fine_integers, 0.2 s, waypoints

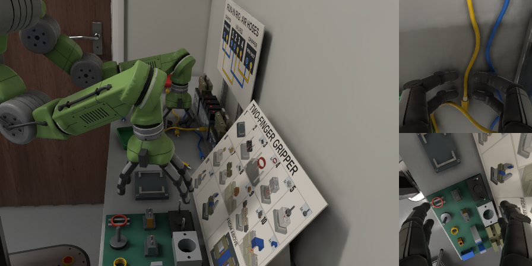R 358 -379 137, 15 4 -99, 85 -52 10, 126, tips 18 -74 147, 18 74 147, -18 74 147, -18 -74 147. L 560 113 2, 0 0 -100, 98 -20 0, 22, tips 19 19 131, 18 -19 131, -18 -19 131, -18 19 131. Base. Camera 185 -992 642, 34 80 -49, 94 -34 10
35757,-37927,13662,26950,15225,2274,12610,1844,-7382,14668,1842,7363,14674,-1842,7363,14674,-1842,-7364,14674,55955,11333,186,-24296,-19833,-13,2233,1850,1910,13081,1842,-1923,13075,-1842,-1924,13079,-1842,1924,13083,0,0,0

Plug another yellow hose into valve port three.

35738,-37987,13639,26952,15227,2275,12610,1844,-7381,14668,1842,7362,14674,-1842,7362,14674,-1842,-7362,14674,55679,10090,-86,-23961,-20286,72,2263,1849,1905,13082,1842,-1929,13100,-1842,-2006,13107,-1842,2012,13109,15,-56,2
